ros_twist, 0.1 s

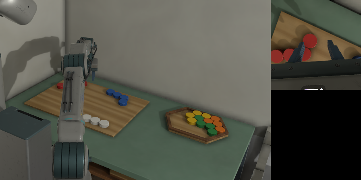R 729 390 60, 32 19 -93, 50 -87 0, 57. Base. Camera -707 -567 901, 80 38 -46, 46 -88 8

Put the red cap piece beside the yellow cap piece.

twist: {linear: {x: 0.002, y: 0.049, z: -0.035}, angular: {x: 0.02, y: -0.07, z: 0.13}}
gripper: {position: 0.057}
cmd_vel: {linear: {x: 0.000, y: 0.000}, angular: {z: 0.00}}
